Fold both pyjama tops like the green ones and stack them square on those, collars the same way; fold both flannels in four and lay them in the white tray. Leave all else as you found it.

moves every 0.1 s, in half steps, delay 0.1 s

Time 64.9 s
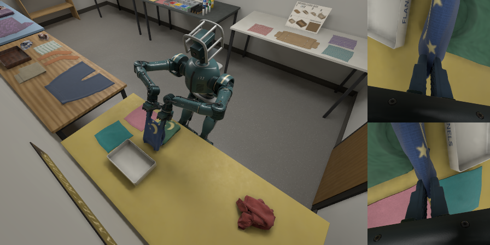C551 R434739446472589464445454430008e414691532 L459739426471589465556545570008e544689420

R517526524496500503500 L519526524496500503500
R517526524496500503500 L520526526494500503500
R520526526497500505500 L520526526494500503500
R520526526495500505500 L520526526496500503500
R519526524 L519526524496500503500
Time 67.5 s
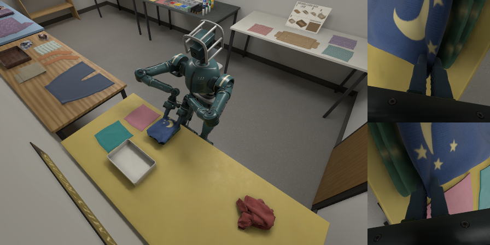C551 R457769476460577450452436440008e412708532 L482769456460577450548564560008e537705420

R503502504502502498500 L500500500502502500500
R503502504502504498500 L500502500502502500500
R503504504502504498500 L500502502502504498500
R505504503504502497500 L500504502504504497500e504494499
R505502503504502497500 L500502502e502492500
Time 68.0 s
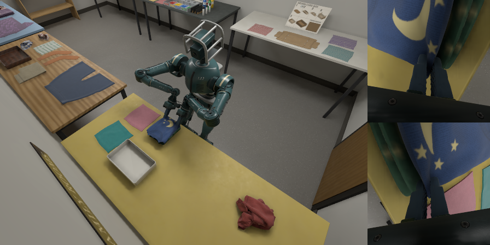C551 R458770477460578451450437440008e412709532 L483770456460578451550563560008e538705420

R503502504 L502502500502502500500
R500502502
hold
hold
R500500500500500500519 L500500500500500500518
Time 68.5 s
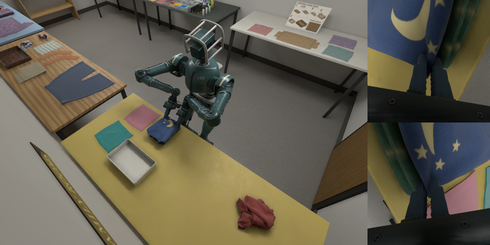C551 R458770477460579453449439440008e412709531 L483770456460579453551562560008e539704419

hold
hold
hold
hold
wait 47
R505492507502500498500 L505492507502500498500
